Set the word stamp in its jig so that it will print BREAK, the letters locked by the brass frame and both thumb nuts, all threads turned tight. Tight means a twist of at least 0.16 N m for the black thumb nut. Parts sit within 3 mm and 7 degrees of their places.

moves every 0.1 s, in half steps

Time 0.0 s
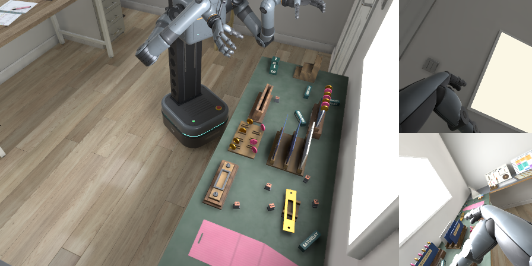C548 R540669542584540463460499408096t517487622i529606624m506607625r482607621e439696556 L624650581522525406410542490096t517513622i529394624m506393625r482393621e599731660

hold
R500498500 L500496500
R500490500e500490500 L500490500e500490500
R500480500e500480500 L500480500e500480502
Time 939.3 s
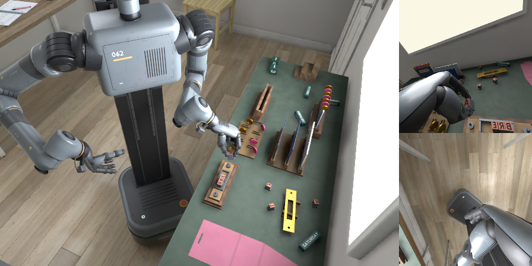C548 R427711409581540543455589503096t517487622i529606623m506607625r482607621e331662444 L531711423515594470401512489003t517467623i525440625m506455563r486458556e497693521

L516500523502492500500
L516504523500492500500
L507502515
hold
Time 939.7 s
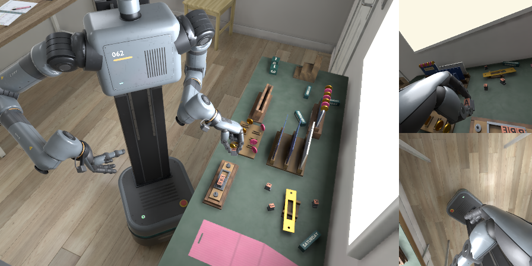C548 R427711409581540543455589503096t517487622i529606623m506607625r482607621e331662444 L534712427516594471402512485003t517467623i525440625m506455563r486458556e496691524

L500500500
hold
B500500498
B500500488
B500500471
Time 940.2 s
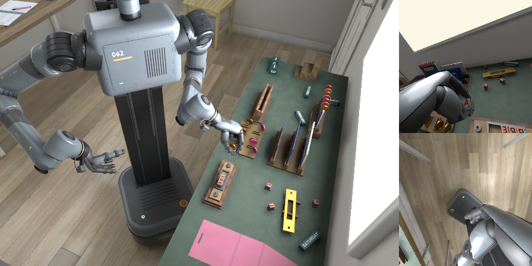C548 R427711409582540542455589504096t517487622i529606623m506607625r482607621e331662445 L533712426516594471402512486003t517467623i525440625m506455563r486458556e496691524

R498500500 B500500455
B500500448
L498498498 B500500453
B500500468
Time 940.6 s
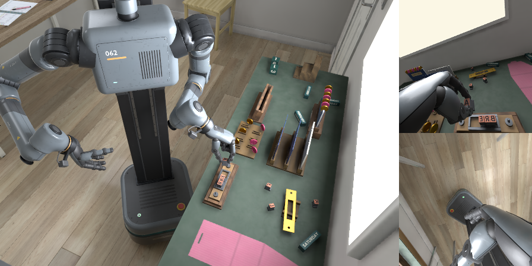C548 R416711412587540530456589510096t517487622i529606623m506607625r482607621e327662461 L523712414512594469401512500003t517467623i525440625m506455563r486458556e501692515

hold
L504502501
hold
R502500500 L500500502
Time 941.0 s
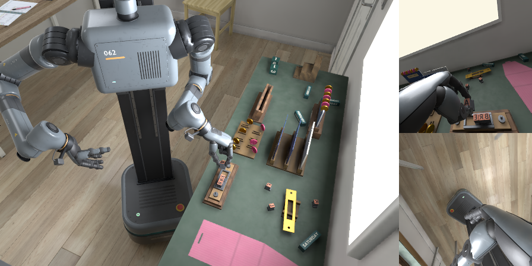C548 R414711412587540528456589511096t517487622i529606623m506607625r482607621e326662464 L522712412511594469401512502003t517467623i525440625m506455563r486458556e502691514

hold
hold
hold
L500500498
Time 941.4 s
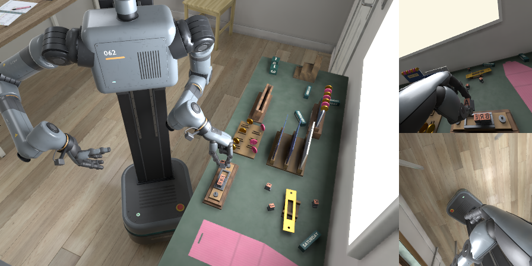C548 R415711412587540528456589511096t517487622i529606623m506607625r482607621e326662463 L522712412511594469401512502003t517467623i525440625m506455563r486458556e502691514

L492498492500504500500
L484496483500506500500
L481500480500508500500
L481504480500508500500
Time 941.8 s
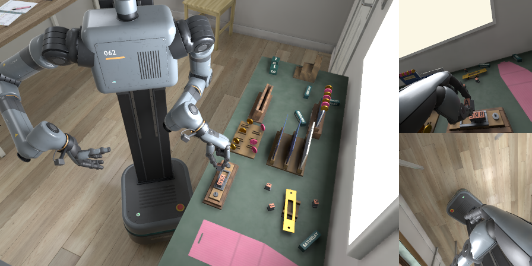C548 R415711412587540528456589511096t517487622i529606623m506607625r482607621e326662463 L519712409510594468401512507003t517467623i525440625m506455563r486458556e502693512

L489502486
hold
hold
hold
B500500506
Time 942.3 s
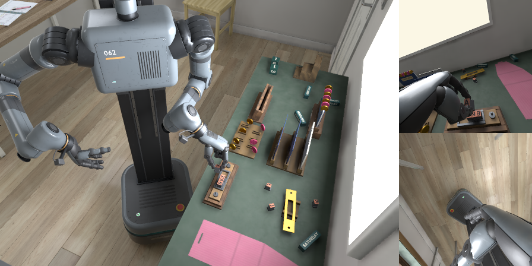C548 R415711412587540528456589511096t517487622i529606623m506607625r482607621e326662463 L518712408509594468401512508003t517467623i525440625m506455563r486458556e502693510

B500500520
B500500538
L502502502 B500500551
R504500499 B500500552
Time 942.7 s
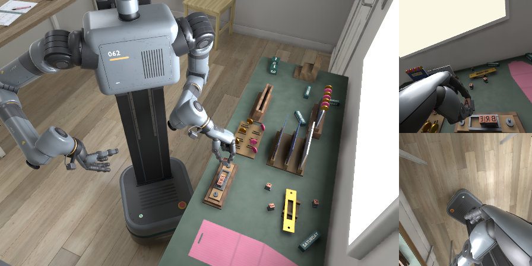C548 R423711410583540538455589506096t517487622i529606623m506607625r482607621e329662453 L527712417513594470401513496003t517467623i525440625m506455563r486458556e499693516

L502500502 B500500541
B500500521
R496500501
L496498499
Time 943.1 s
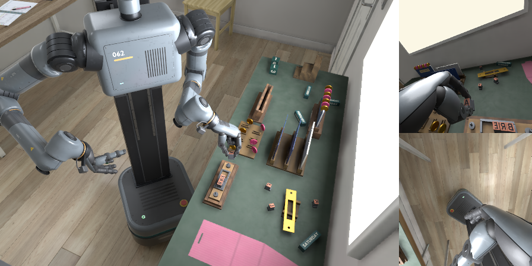C548 R428711409581540543455589503096t517487622i529606623m506607625r482607621e332662443 L531712423515594470401512490003t517467623i525440625m506455563r486458556e496693521

hold
hold
Lt502485495
hold
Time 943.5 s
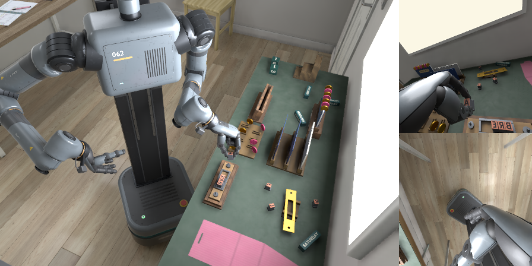C548 R428711409581540543455589503096t517487622i529606623m506607625r482607621e332662444 L530712422515594470401512490003t516467623i525440625m506455563r486458556e496693521

L500500500
hold
hold
L502500502
L507498511500498500500
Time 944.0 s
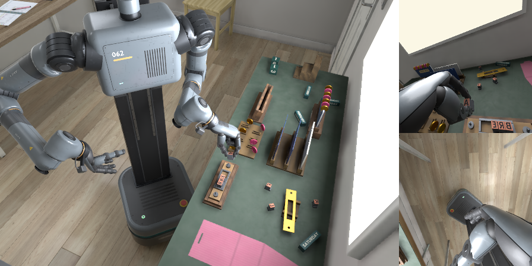C548 R428711409581540543455589503096t517487622i529606623m506607625r482607621e332662444 L530712422515594470401512490003t515467623i525440625m506455563r486458556e496693521

L513496520500494502500
L516500523500492500500
L514504524500492498500
L509502514t505485495
